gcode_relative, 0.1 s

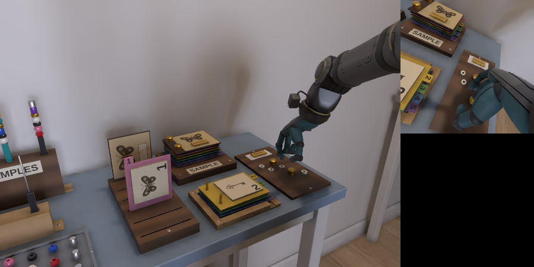R 455 -231 55, -23 37 -90, 89 -30 -35, 22, tips 14 16 91, 14 64 92, 5 36 62. Base. Camera 48 268 399, 77 -50 -40, -55 -84 -2

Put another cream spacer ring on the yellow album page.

G91 G1 X-0.8 Y-6.4 Z-1.5 A-1.7 B-2.2 C4.8 S16.7
M100 (index) 0.2 -1.3 0.4
